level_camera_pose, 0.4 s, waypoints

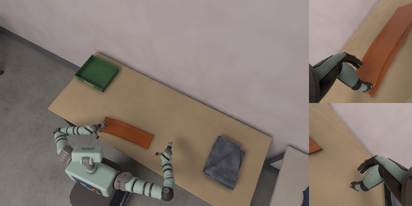R 150 1803 469, 5 99 13, 39 -14 91, 36, tips 13 15 105, 17 63 105, 4 63 105. L -420 1840 647, 3 100 4, -60 5 -80, 56, tips 13 -5 104, 18 -73 105, 3 -73 105. Base. Camera 2741, 2 90 44, 100 -2 0
R537951367505599513539486591036t500500500i500500500m500500500 L395960412503600504440505420056t500500500i500500500m500500500 B500500500

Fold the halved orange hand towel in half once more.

R537951367505599513539486591037 Li500501500 B500500438
